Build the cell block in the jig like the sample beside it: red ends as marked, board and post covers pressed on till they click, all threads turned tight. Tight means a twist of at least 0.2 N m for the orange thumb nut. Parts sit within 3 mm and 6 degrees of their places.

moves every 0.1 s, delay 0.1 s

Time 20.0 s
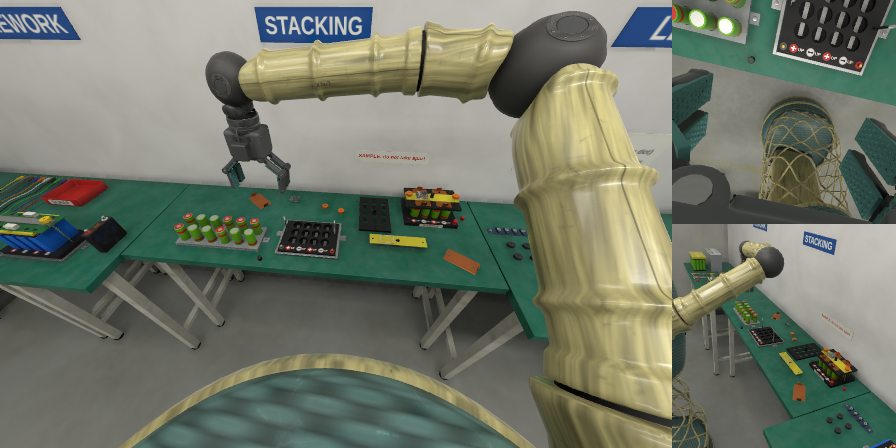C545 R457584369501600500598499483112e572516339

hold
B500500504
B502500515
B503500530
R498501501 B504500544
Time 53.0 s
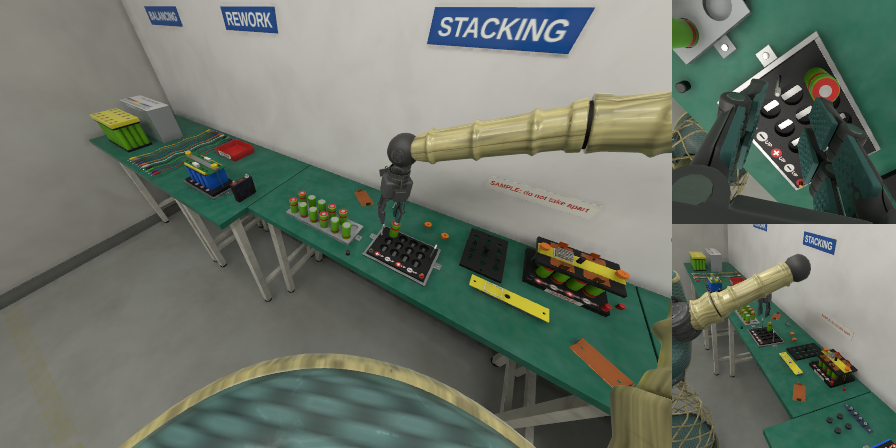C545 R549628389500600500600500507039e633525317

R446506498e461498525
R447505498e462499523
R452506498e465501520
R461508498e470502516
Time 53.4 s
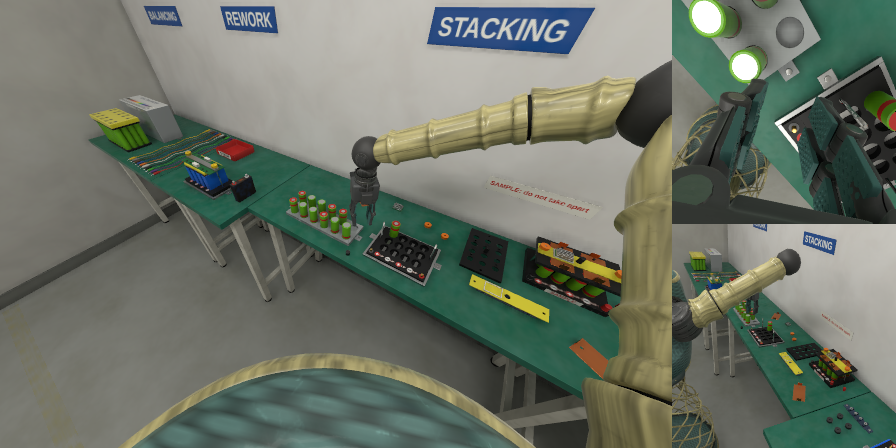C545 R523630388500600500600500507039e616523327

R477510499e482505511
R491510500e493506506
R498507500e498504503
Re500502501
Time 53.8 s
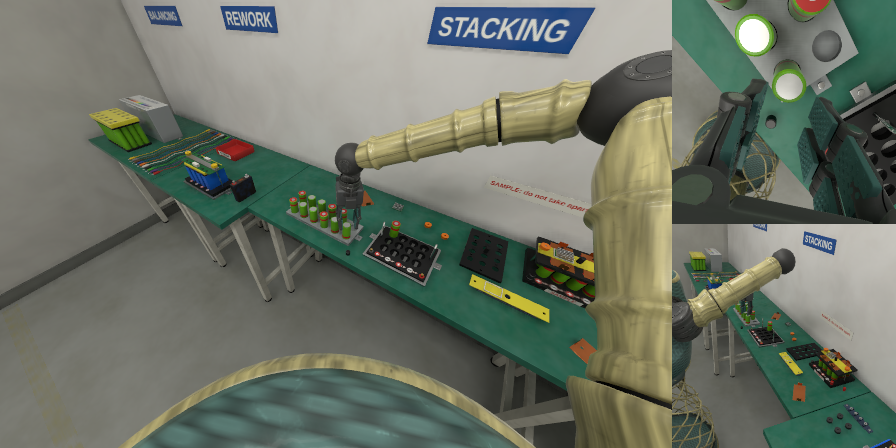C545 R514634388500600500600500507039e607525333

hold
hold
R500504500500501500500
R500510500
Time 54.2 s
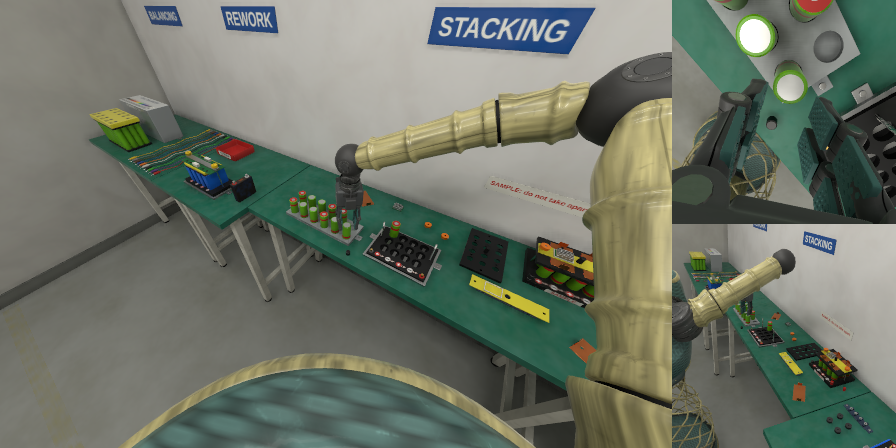C545 R514635388500600500600500507039e607525333

R499515499
R500518499e499510505
R500515500
R500510500
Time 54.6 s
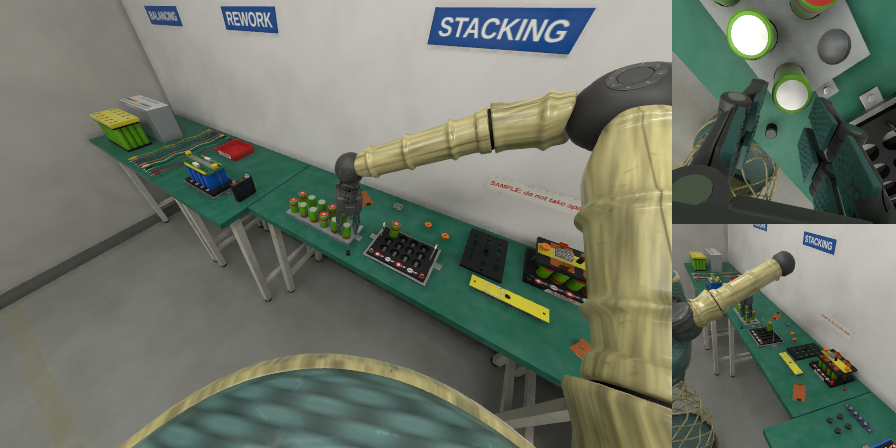C545 R514642388500600500600500506039e606528335

hold
hold
R500500500500500500483
hold
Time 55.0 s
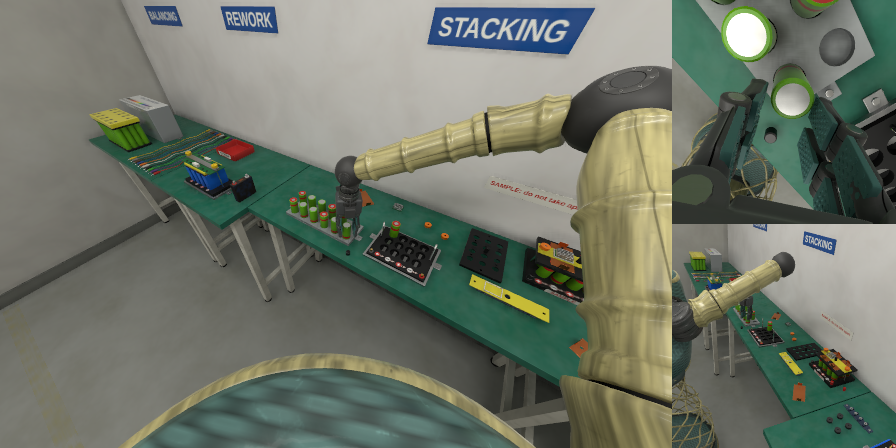C545 R514643388500600500600500506039e606529335

hold
hold
hold
hold
R499492500
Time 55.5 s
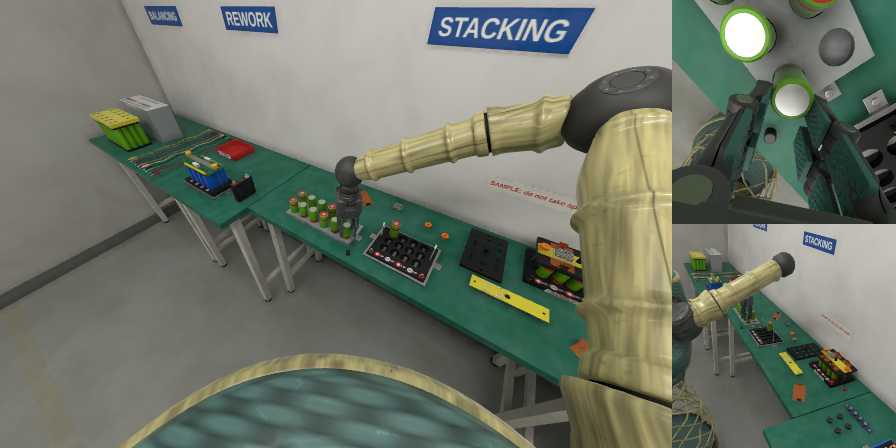C545 R514643388500600500600500506031e606529335

R499482500
R500467500e506486491
R502456499e509482487
R512456498e514480483
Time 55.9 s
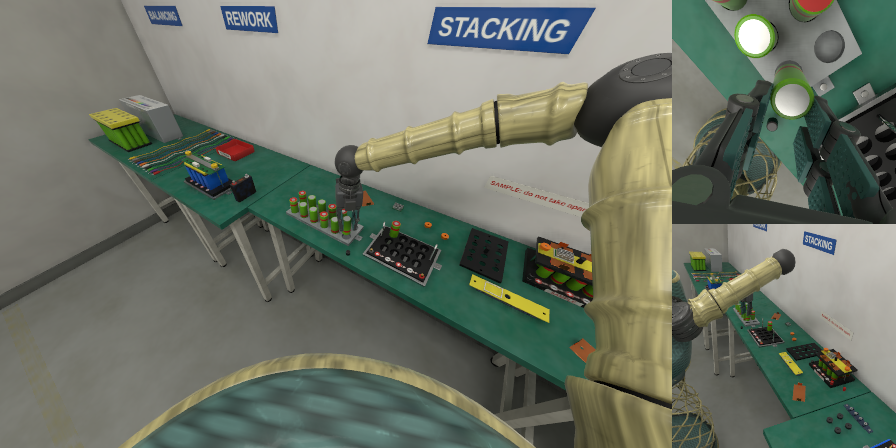C545 R514633388500600500600500506031e607525333

R523462498e522483480
R536475498e531490478
R547487497e537497477
R552492496e540500475
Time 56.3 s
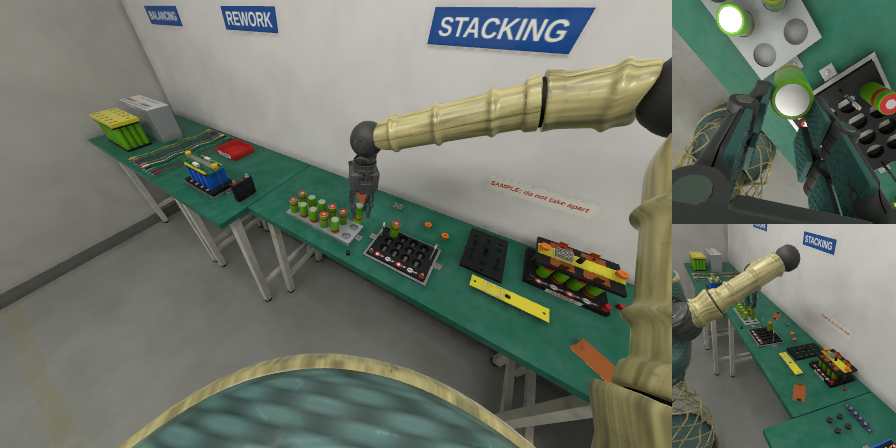C545 R526619387500600500600500506031e616518325

R553493496e538501474
R552493496e536502473
R550493496e534503472
R549496497e531504474
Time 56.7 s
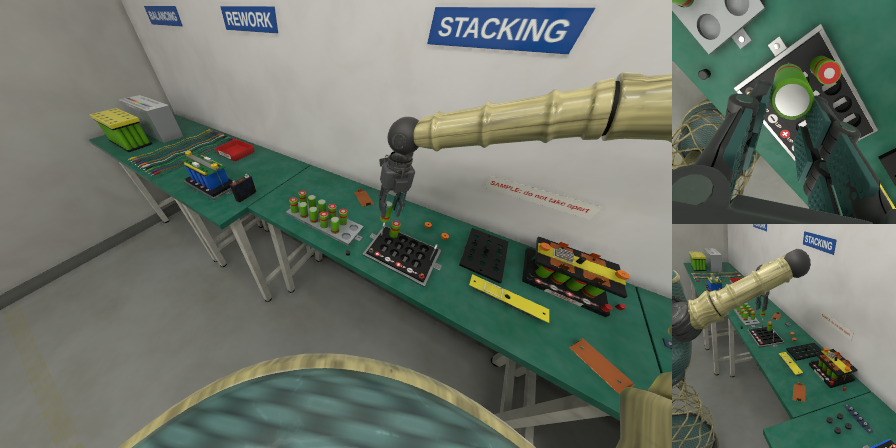C545 R549616385499600500600501506031e634519313

R545502497e528507477
R531517498e519511488
R517533499e509515500
R507540500e502516508
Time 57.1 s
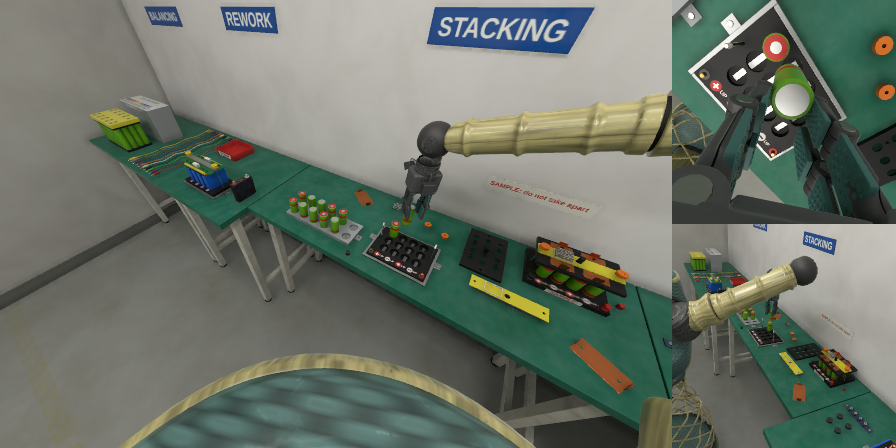C545 R566621384499600500600501506031e645523304

R501537500e500516510
R499526499
R499516499
R500506500
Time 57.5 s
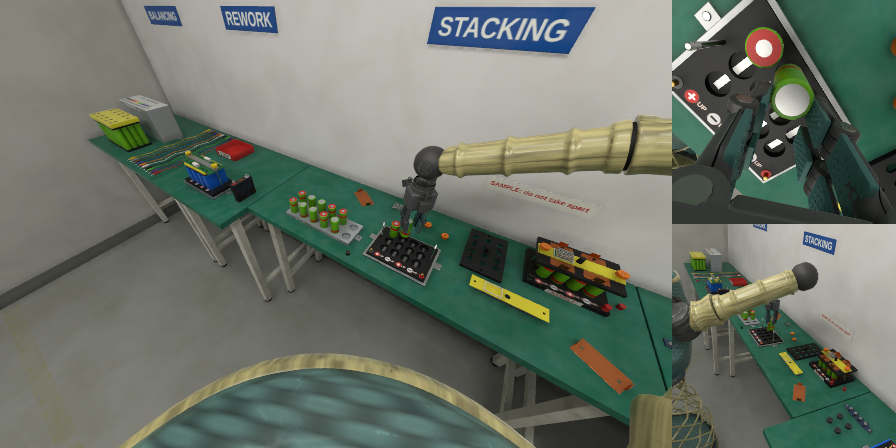C545 R567635383500600500600500506031e646529307

R500501500
hold
hold
R499504500
R499509500501500499500
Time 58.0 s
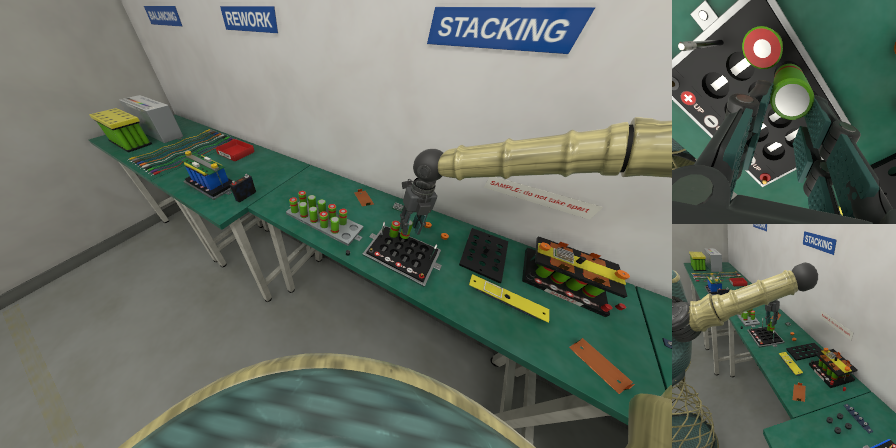C545 R567636384500600500600500506031e646530307

R499512500
R499511500
R499509500e501507503
R500507500
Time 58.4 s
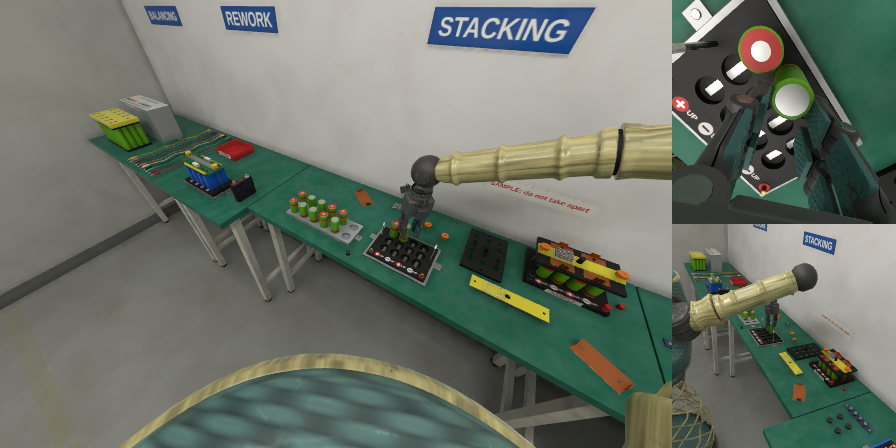C545 R567641383501600500600499506031e645531309

R500504499
hold
R499500500
hold
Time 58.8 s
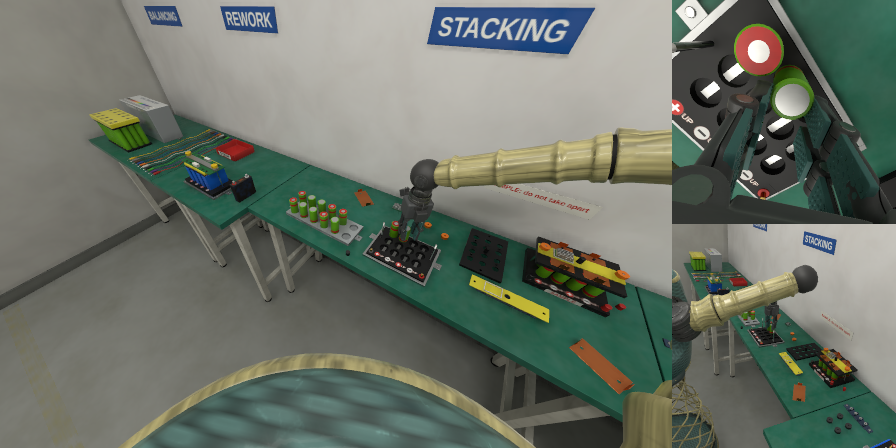C545 R567644383501600500600499506031e645533310

hold
hold
R500500500500500500510
R500500500500500500508
hold
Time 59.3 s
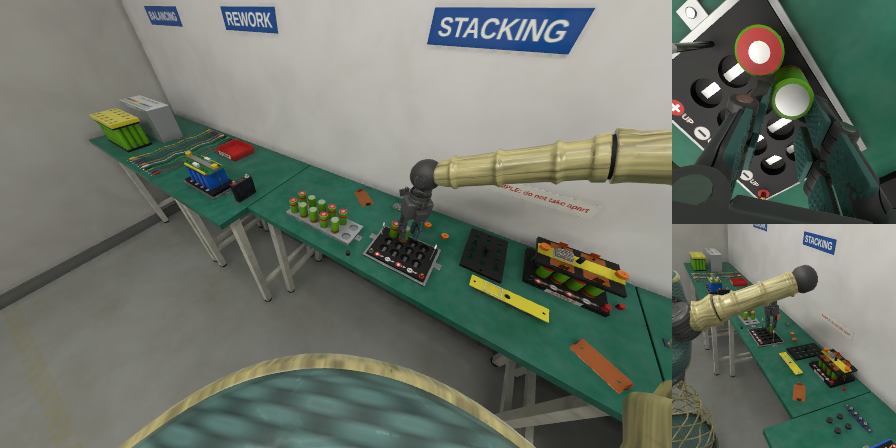C545 R567644384501600500600499506033e645533310

hold
R499495500
R499487500
R497477501500499500500
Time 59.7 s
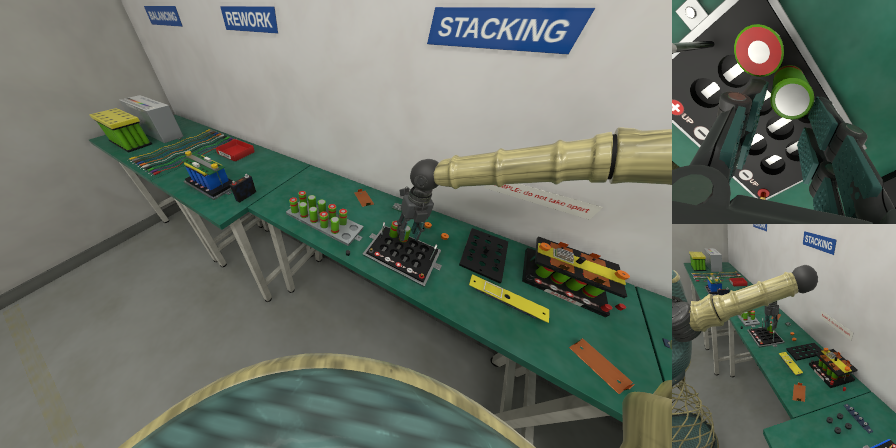C545 R567643383501600500600499506039e645532309

R492467502500497500500e498488495
R481468508500493500500e490490504
R466482515499489500500e477495519
R455495520499485500500e467500530
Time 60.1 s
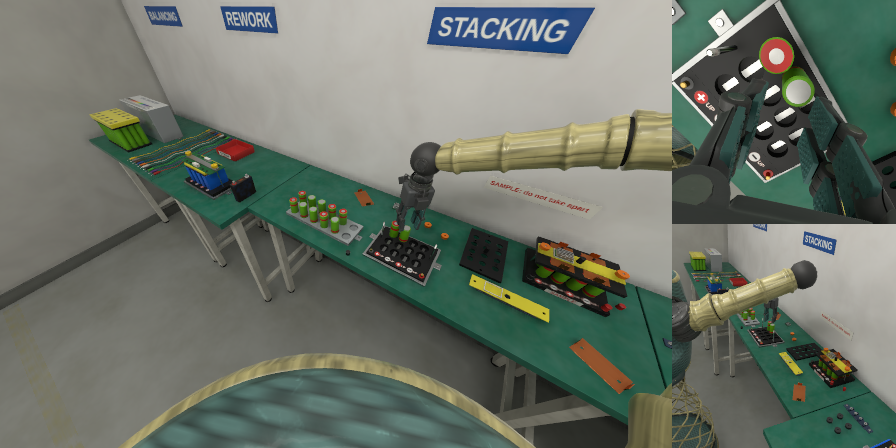C545 R563631386500600501599500511039e643527309

R451501522500484500500e464505533
R451501522500483500500e462506532
R451502521500483500500e462507530
R451502521501483500500e462509528
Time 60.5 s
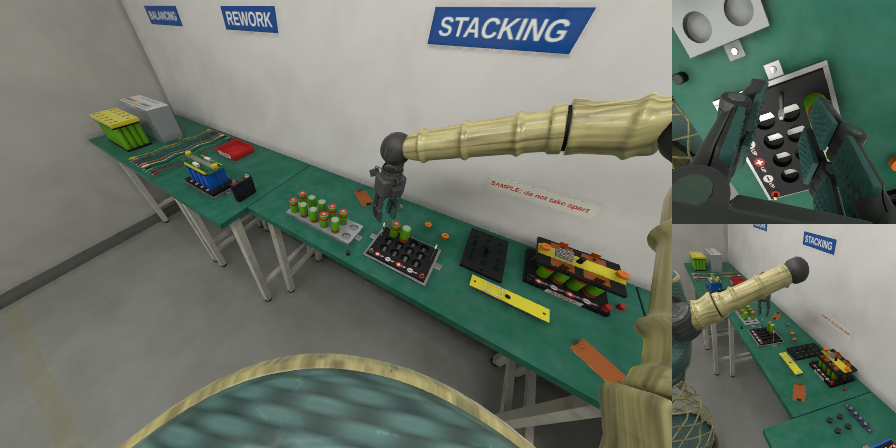C545 R543629395500600500594500535039e628529323

R451502522501484500500e461510527
R454503520500485501500e463511524
R460505517500486501500e467511520
R472507512501490500500e477511514
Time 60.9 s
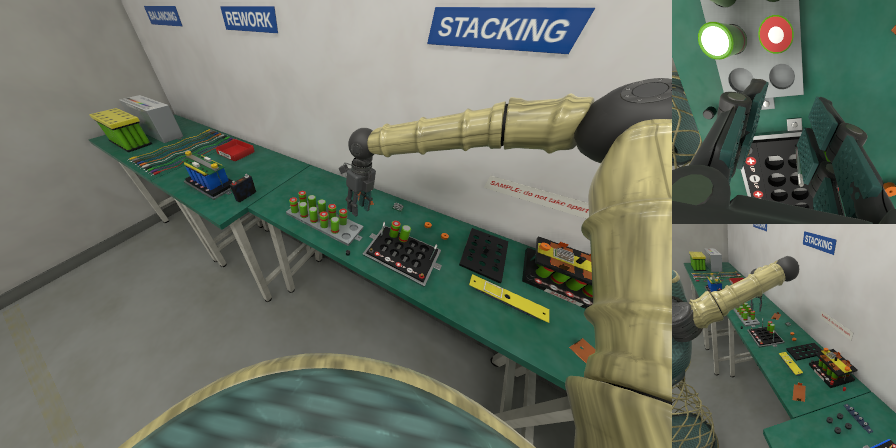C545 R522631404500600499582500557039e611533335

R487510506501495500500e489509508
R496509502
hold
hold
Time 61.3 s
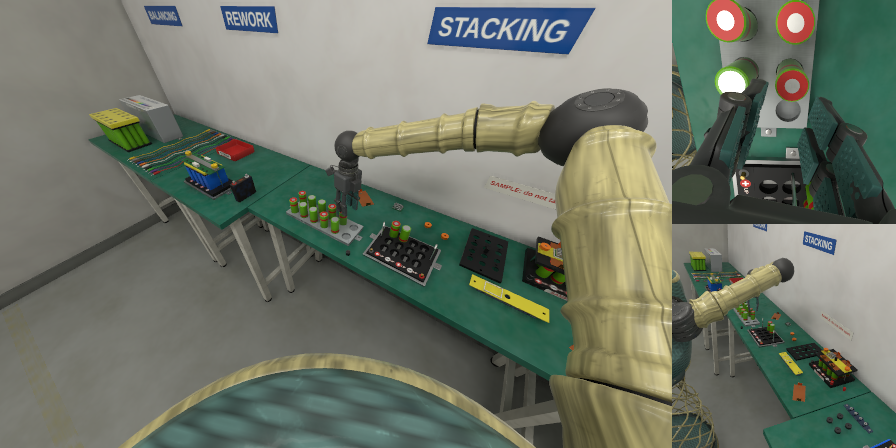C545 R514634408501600500577500564039e604537339

hold
R501505501
R501510501
R501516501500500501500
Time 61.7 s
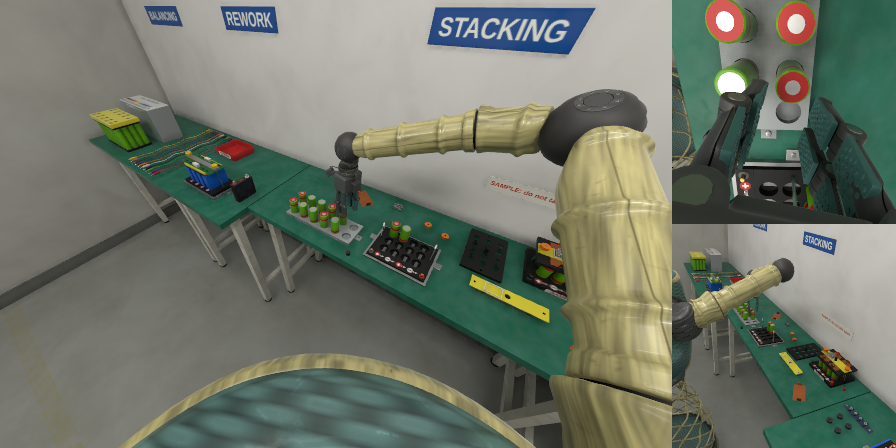C545 R514635408500600500577500564039e604537339

R500518501
R500514500
R499509500e500507502
hold
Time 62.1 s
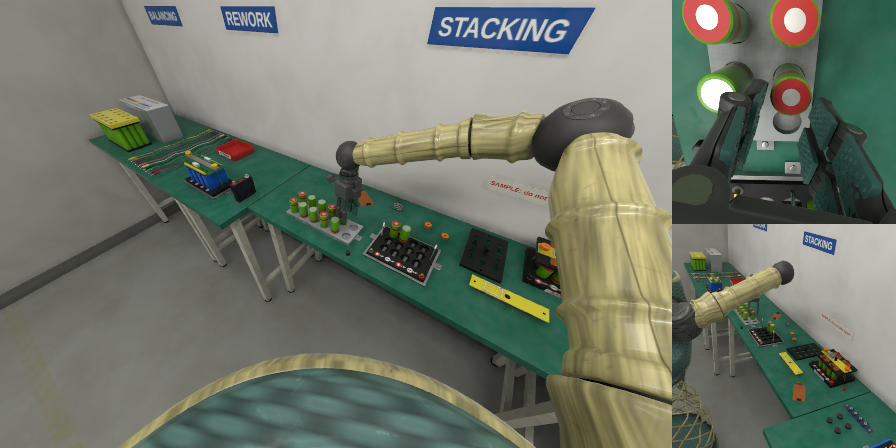C545 R515642408499600500577500564039e603540340

R500501500
hold
R500500499500500500483
hold
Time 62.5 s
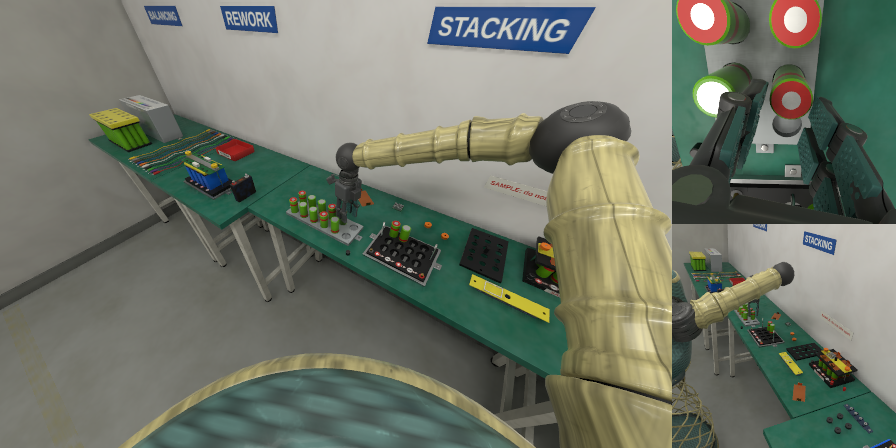C545 R515643408499600500577500564039e604541341

hold
hold
hold
hold
R500492500
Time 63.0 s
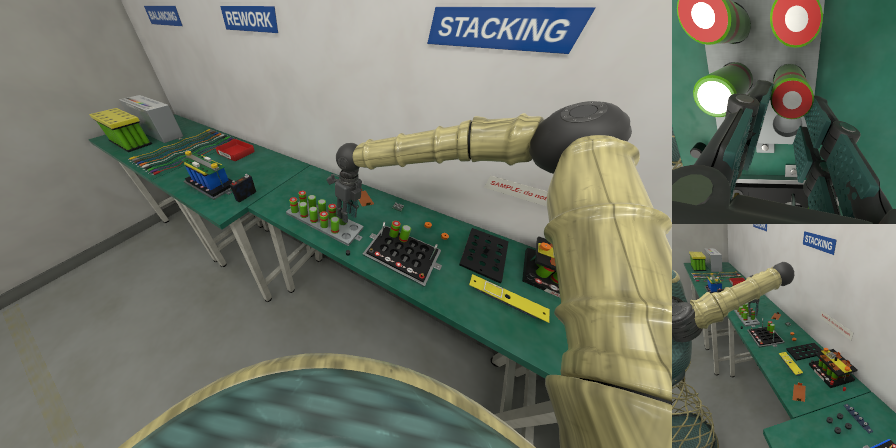C545 R515643408499600500577500564031e604541341

R500482500
R500466499500501500500e503484494
R503455497e507479490
R514457493500504500500e515477485
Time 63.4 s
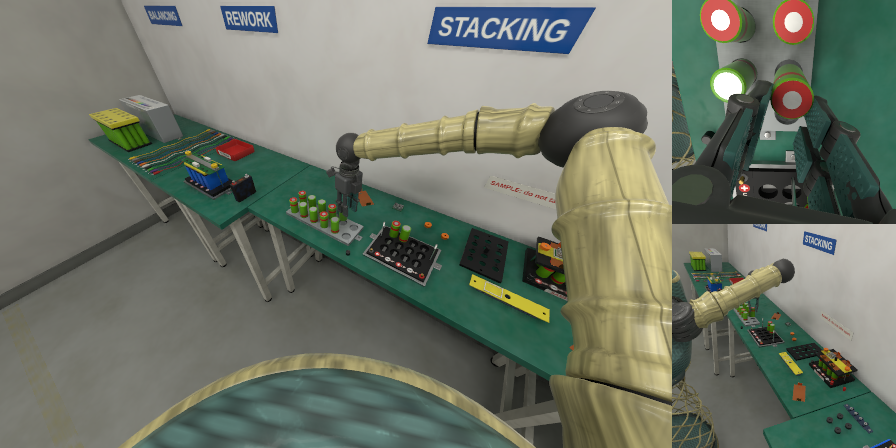C545 R515633408499600500577500564031e604537339

R527467487500508500500e525479480
R539479482500512500500e534483476
R545488478499513500500e539487473
R547492477499514500500e540489471
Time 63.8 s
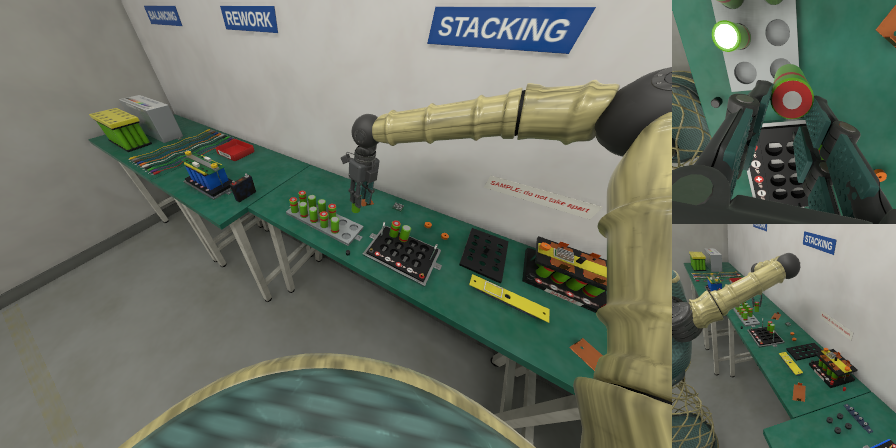C545 R528620402499600501585500553031e615528330

R548493477500514499500e539491470
R548492477500514499500e538492468
R548493476499514500500e537493466
R548493476499514500500e536495465
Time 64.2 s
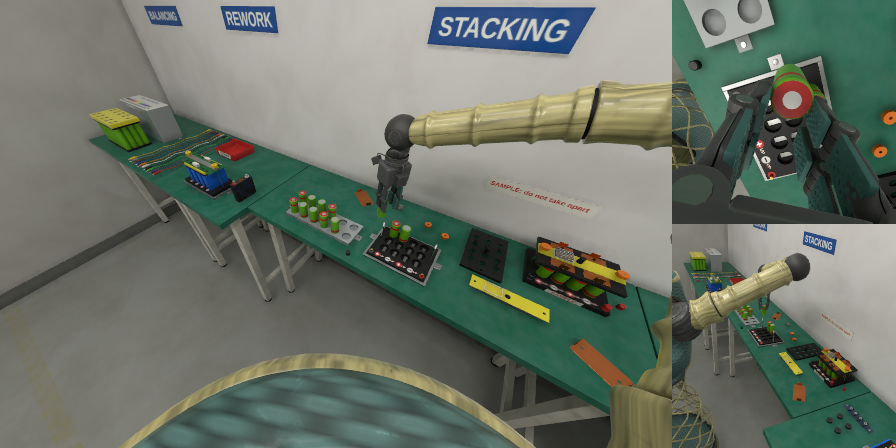C545 R549617391500600501594500533031e632524317

R548493477499515500500e535496464
R545496478500514500500e532499465
R541502480500512499500e528503469
R529519486499509499500e519509483
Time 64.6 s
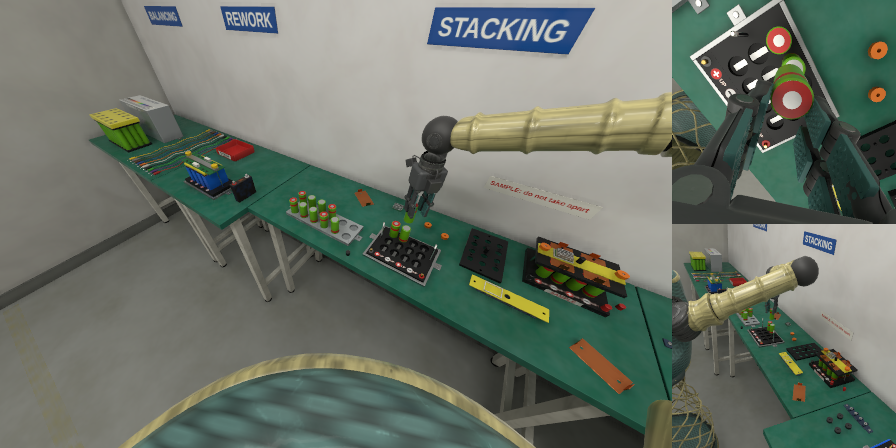C545 R569615381499600501599501513031e648522301

R517535492499505499500e510514497
R506542498e503516507
R501538500e500515510
R500527499
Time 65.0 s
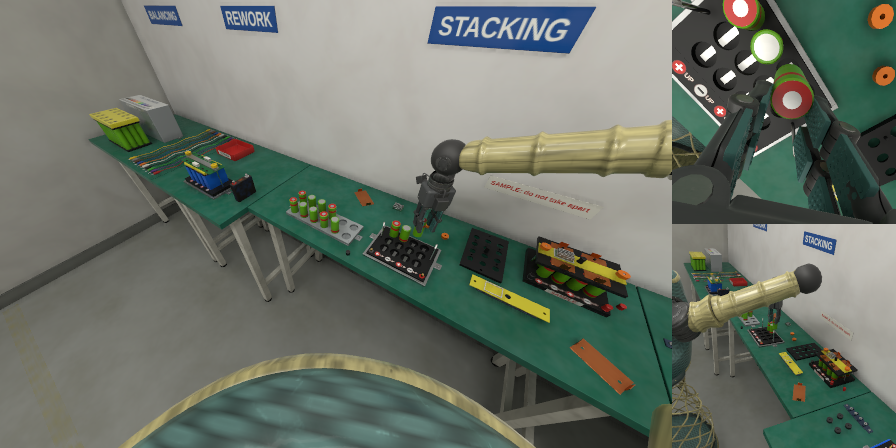C545 R575630378500600499600500506031e653528297

R500516499
R499507500
hold
hold
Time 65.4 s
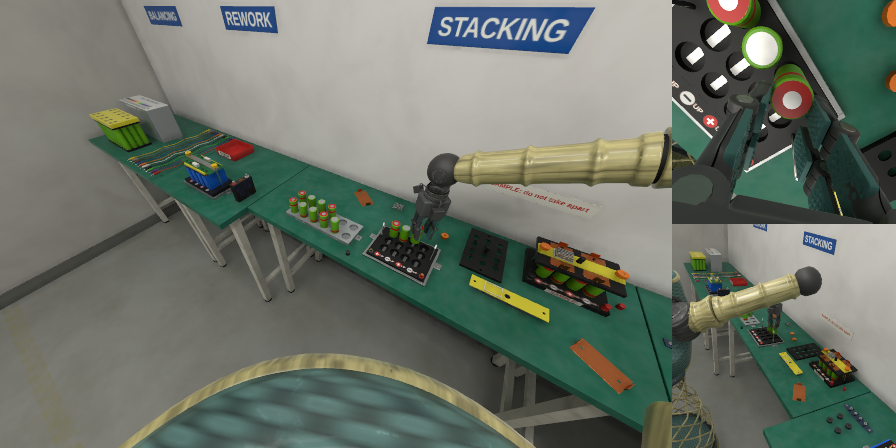C545 R575637378500600500600500506031e653531300

hold
R500503500
R499508500501500501500
R499511500
R500511499
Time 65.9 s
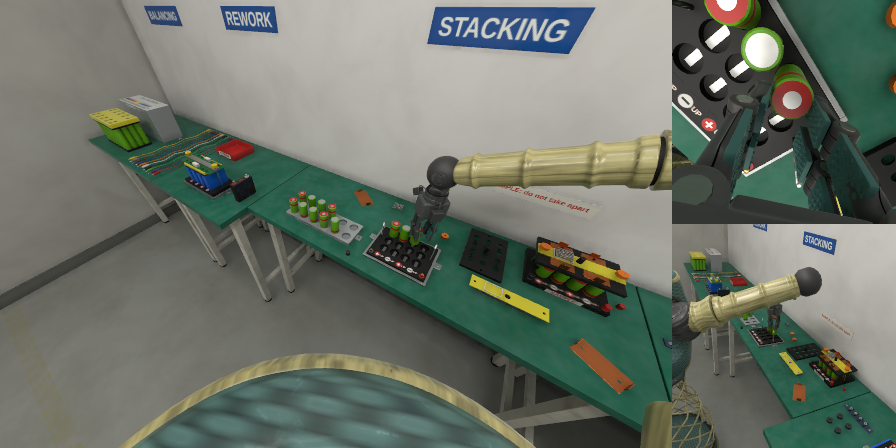C545 R575639378499600500600501507031e653532300

R500510500
R499508500e500506503
hold
hold
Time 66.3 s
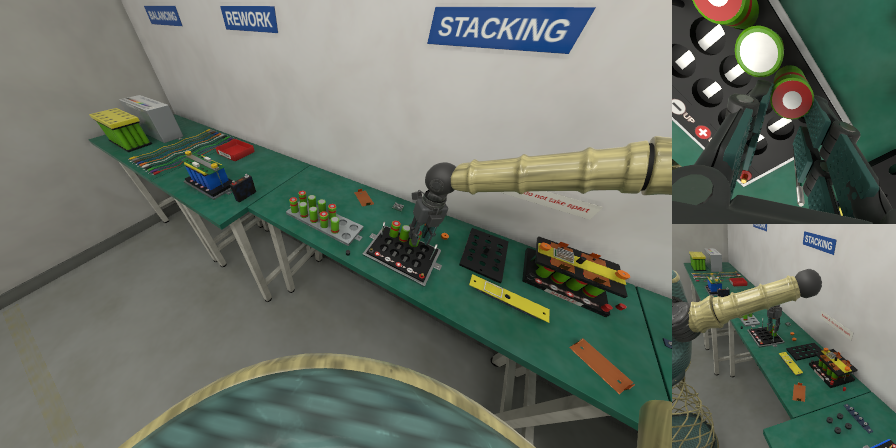C545 R575643378500600500600500506031e653534301

hold
R500500500500500500510
R500500500500500500508
hold
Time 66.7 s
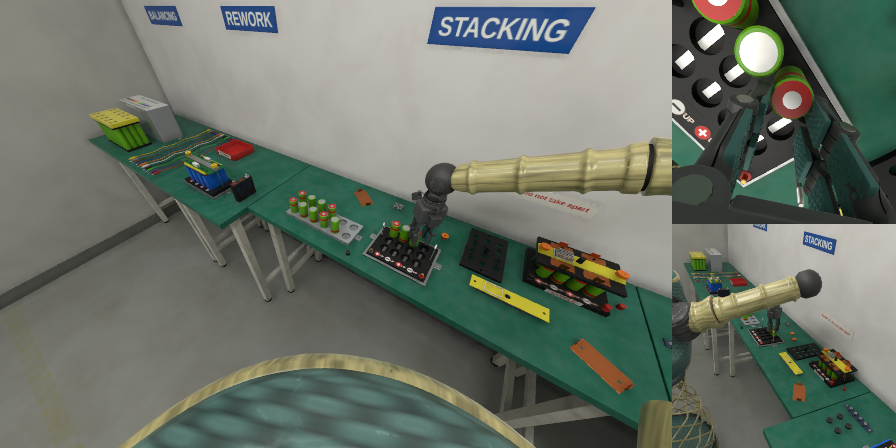C545 R575643378499600501600501507034e653534302

hold
R499498500
R499492500
R499484500
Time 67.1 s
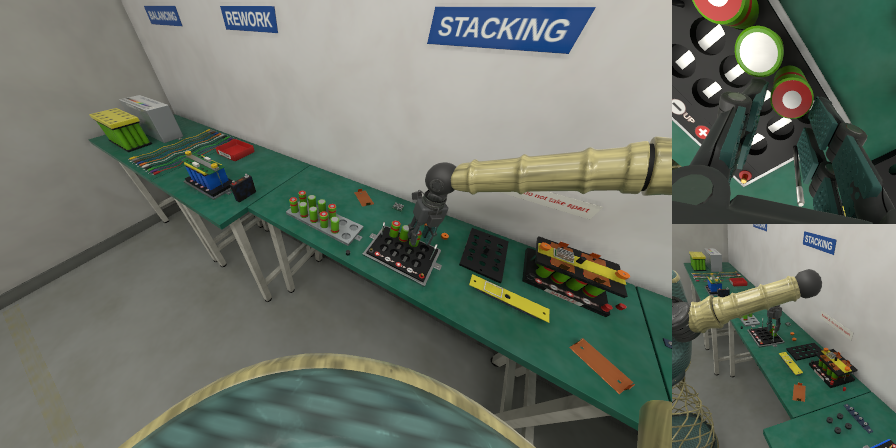C545 R575643378499600501600501506039e653534301

R497473500e500489494
R491466501e497487496
R477472505e487486507
R464484509e477489520
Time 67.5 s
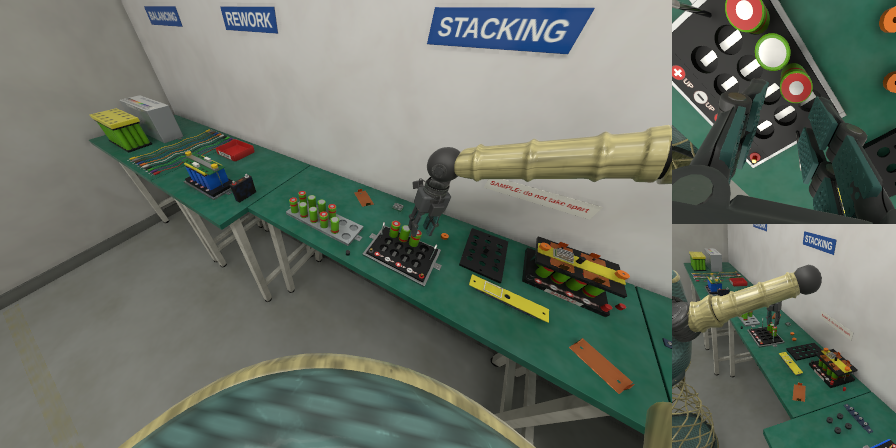C545 R572631379499600501600501506039e652529299

R455495511e470492528
R452501511e466495531
R451502511e464497531
R450501512e463498530
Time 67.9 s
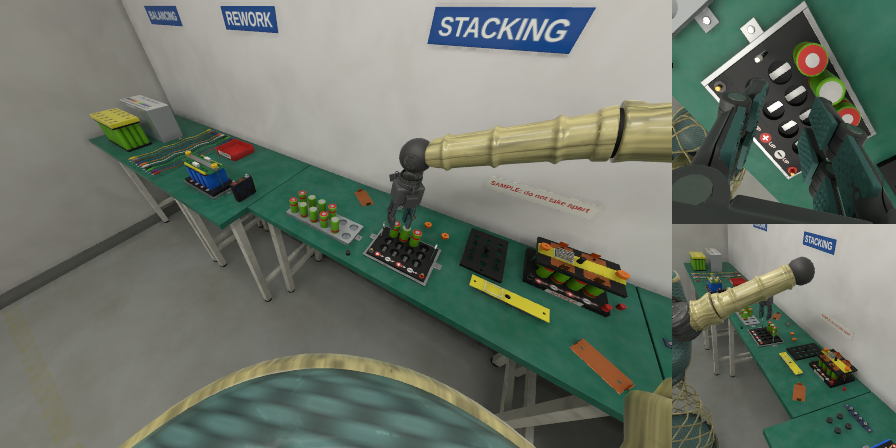C545 R553629383500600500600500506039e640525310

R451502512e463499529
R450502511500500500500e462500528
R451502511e461501526
R451502511e461503524
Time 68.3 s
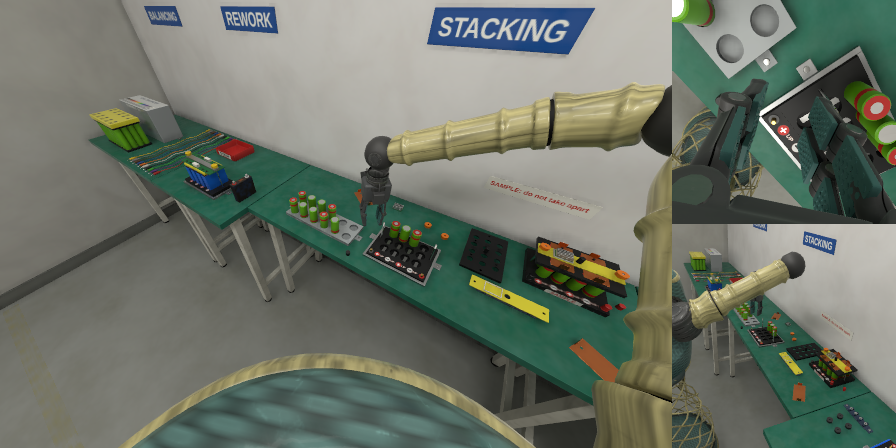C545 R531630389500600500600500506039e623525324

R451502511e461504522
R453502511e461504520
R459504509e466505517
R467506507e472506514
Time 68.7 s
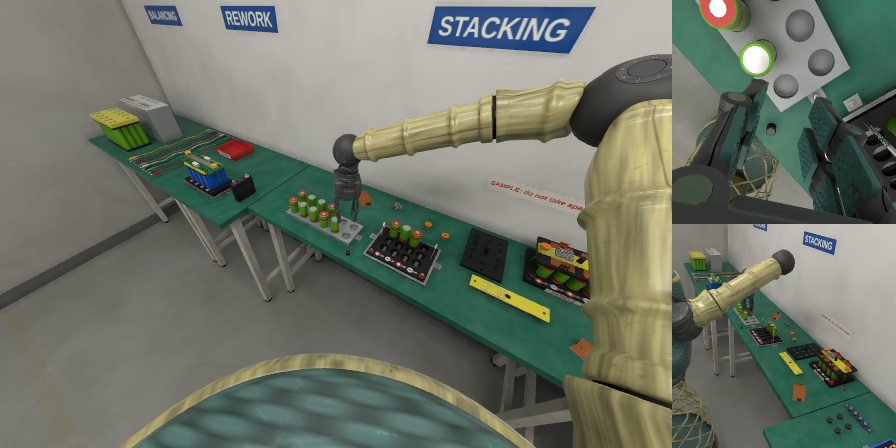C545 R511630394500600500600500506039e606526334

R481509504
R493509502
R499506501
hold
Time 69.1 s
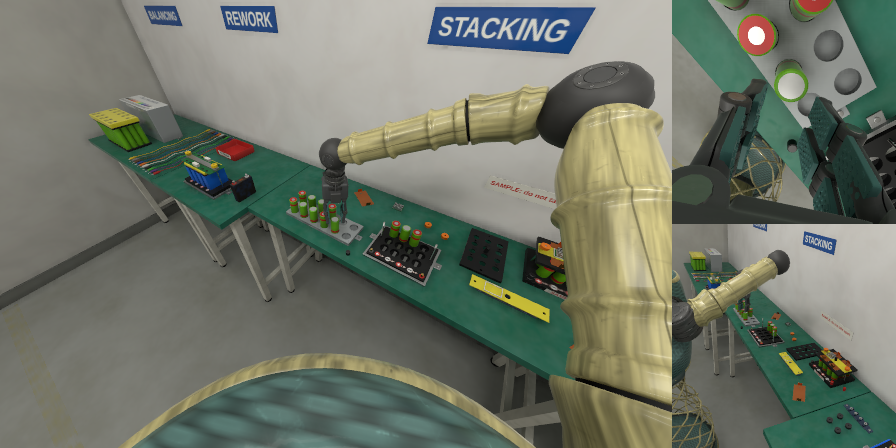C545 R503634396500600500600500506039e597528338

hold
hold
R501504500
R501510500
R500515500
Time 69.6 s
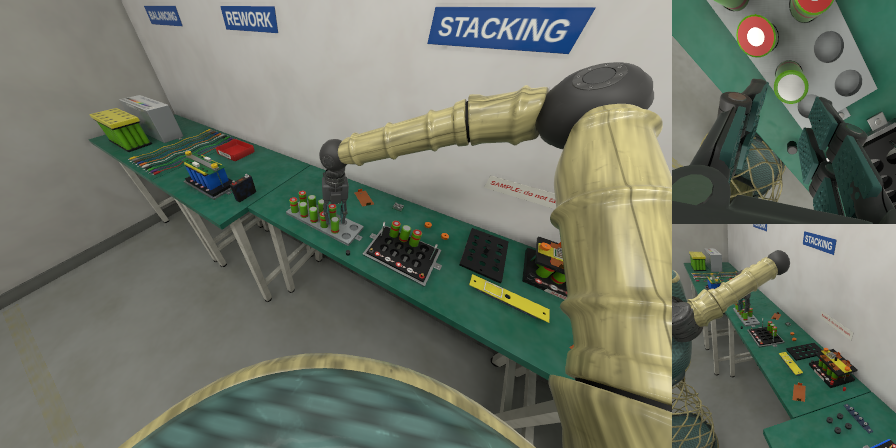C545 R503635396500600500600500506039e597529339

R500518500e499512505
R500515500
R500509500
R500504500
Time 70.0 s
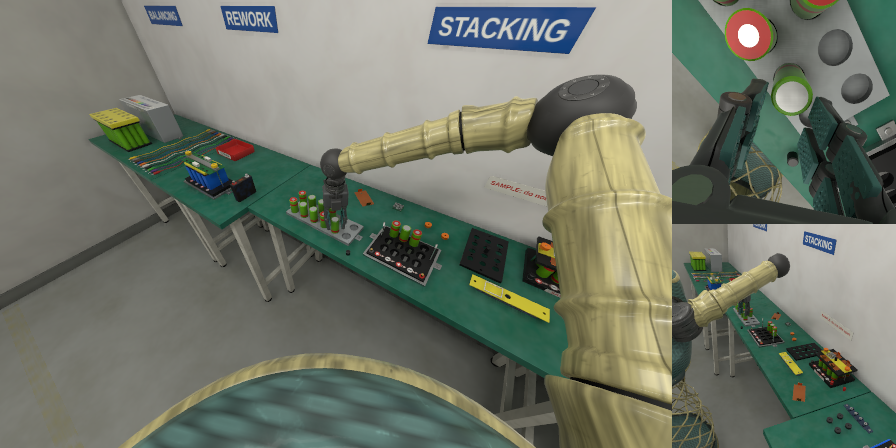C545 R504642396500600500600500506039e597533340

hold
hold
R500500500500500500483
hold
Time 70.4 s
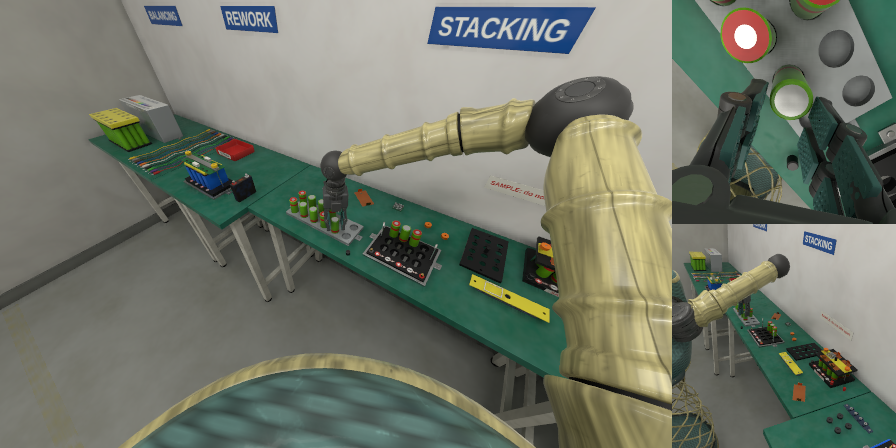C545 R504643396500600500600500506039e597533341

hold
hold
hold
hold
R500491499
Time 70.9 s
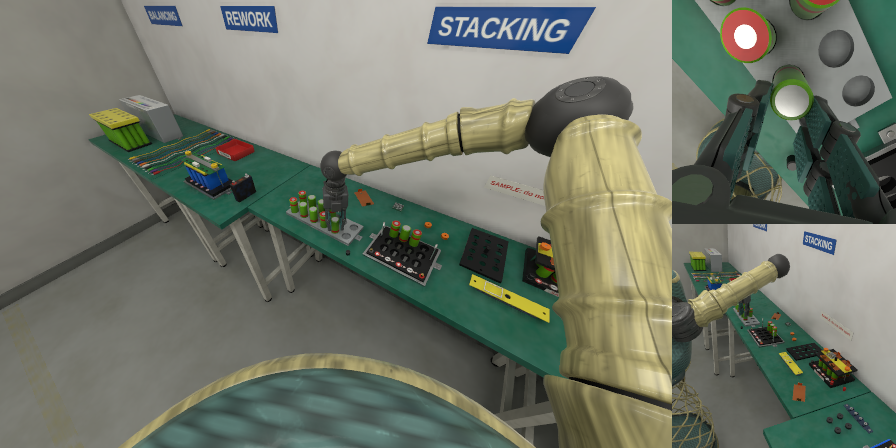C545 R504643396500600500600500506031e596533341

R500480499
R500464500e505484492
R502453499e508480489
R513455496e516479485
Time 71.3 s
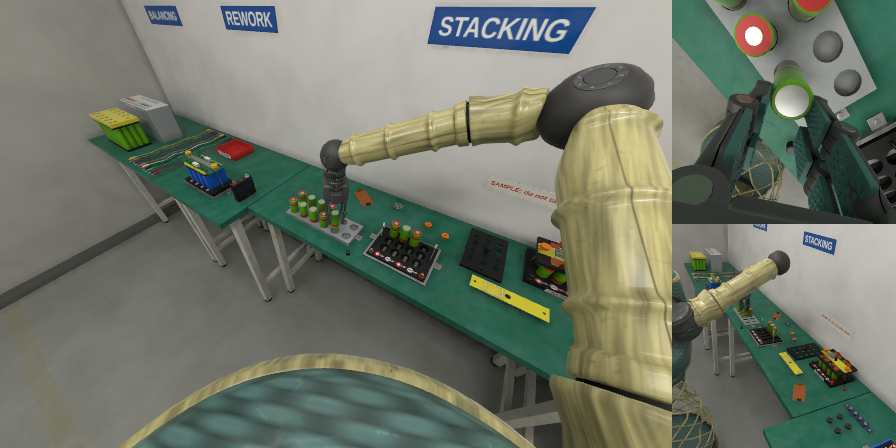C545 R504632396500600500600500506031e598529338

R526464492e526482481
R540478488e536488478
R550489486e543493476
R553495485e545496474
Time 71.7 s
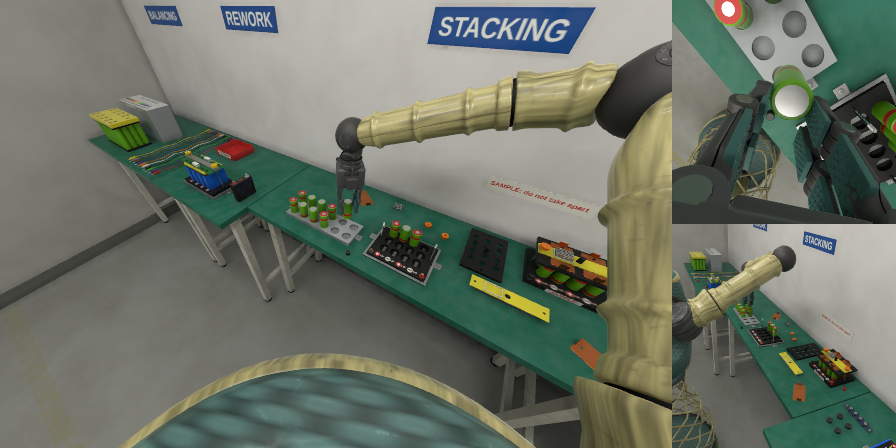C545 R514619392500600501600500506031e609521330

R553495485e543498472
R553495485e543500470
R554495485e542500468
R554495485e540501467
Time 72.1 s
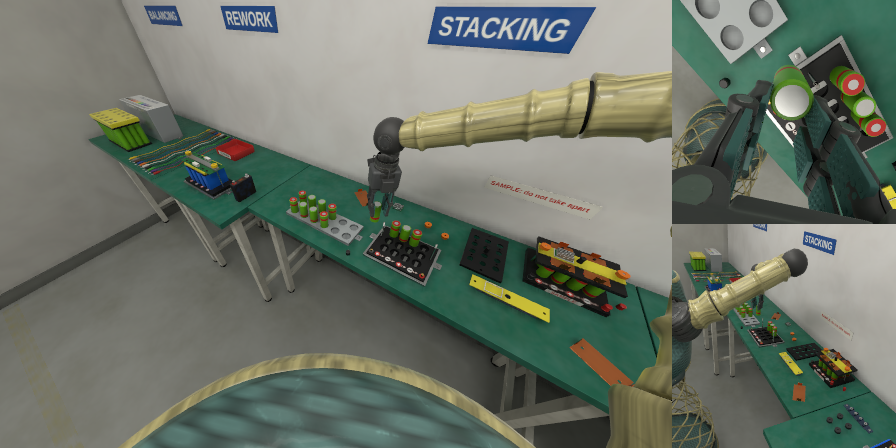C545 R541617385499600501600501506031e629520317

R553495485e538503466
R553495485e537505465
R553496484e536507464
R552497485e533508464
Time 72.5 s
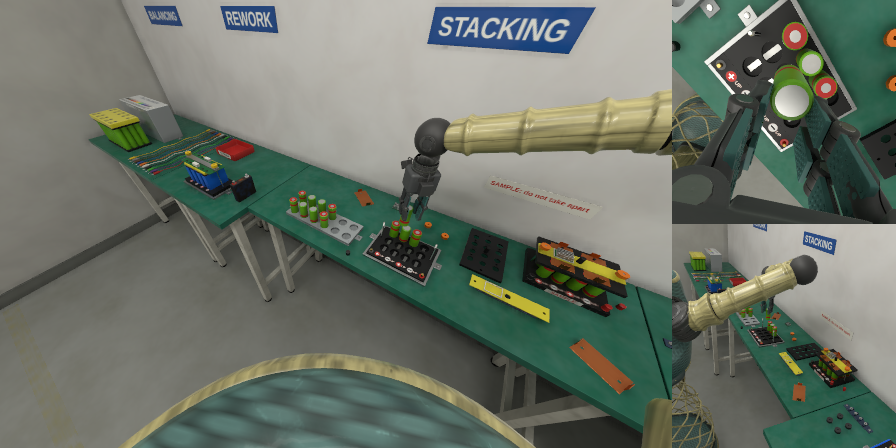C545 R561615379499600501600501506031e646521302

R548502486e529510467
R535517491e521514480
R521533495e512518495
R509543498e504517506
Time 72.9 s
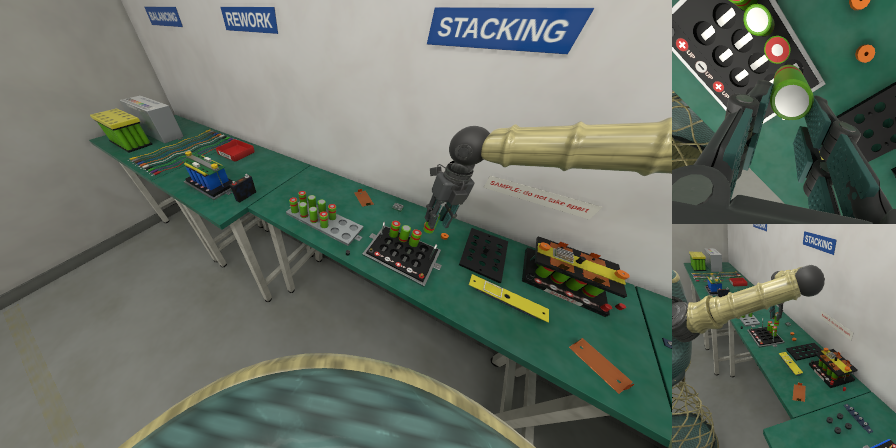C545 R581618373499600501600501506031e659527288

R502541500e500515510
R500529500e499510508
R499517500e499506505
R499507500e499503503
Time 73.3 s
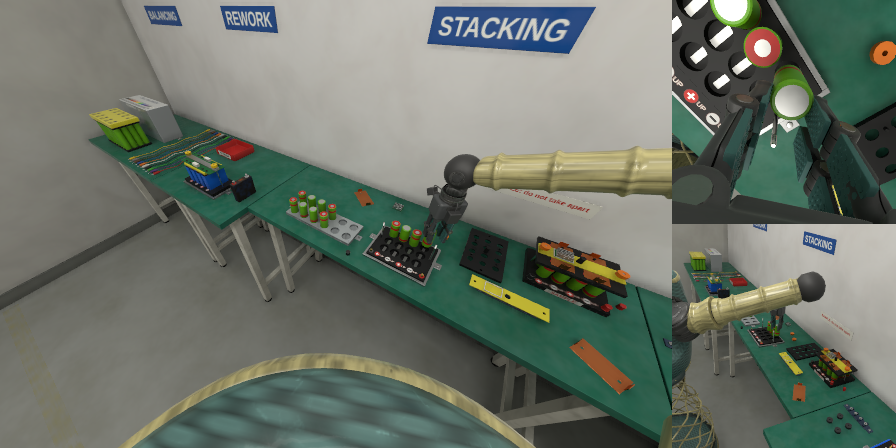C545 R584634372500600500600500507031e660533291

Re500502501
hold
hold
R499503499
R499508499500500499500
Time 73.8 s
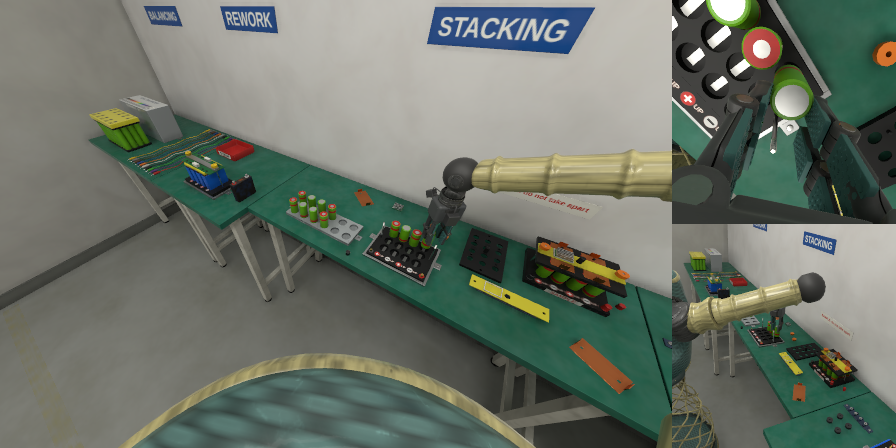C545 R583637372500600500600500506031e660534291

R499511500
R499511501
R500509500
R500507499
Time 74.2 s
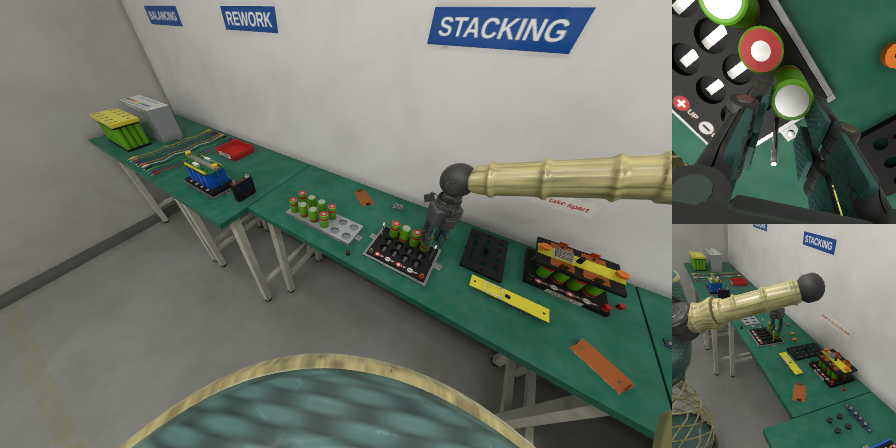C545 R583641372501600500600499506031e659535293

R499504500
R499501500e502505500
Re502503499
hold
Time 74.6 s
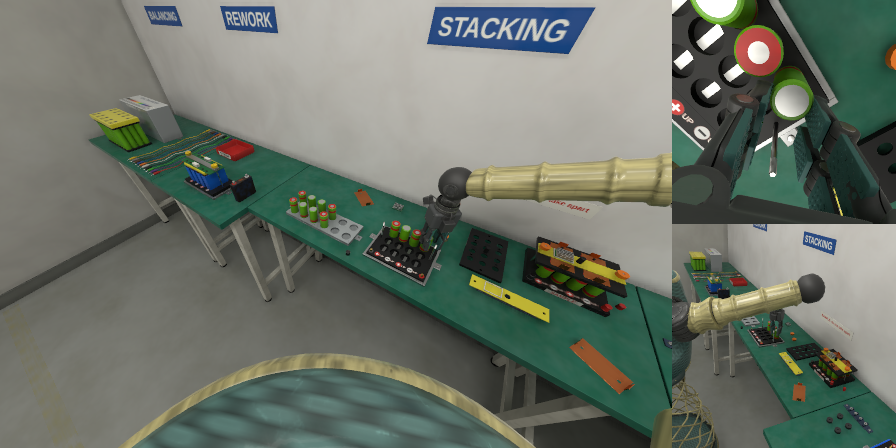C545 R583643372501600500600499507031e659536294

R500499500500500500510
R500499500500501500508
hold
hold
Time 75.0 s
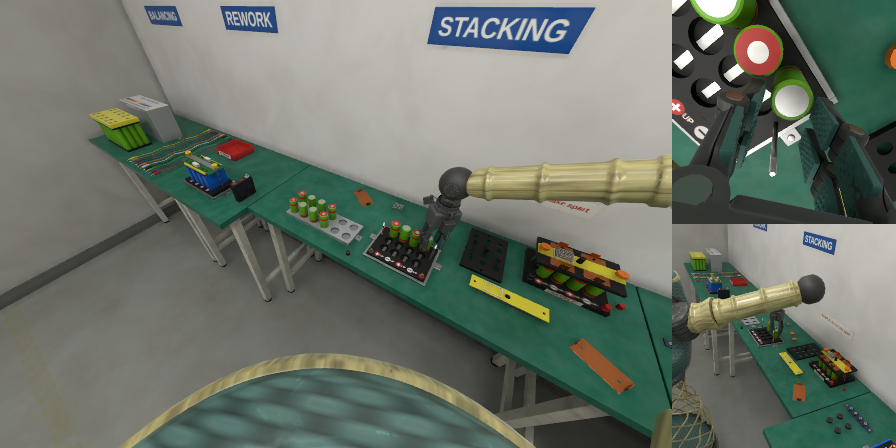C545 R583643372500600500600500506041e660536294

R499499500
R499492500
R498482500
R494471501e498488496
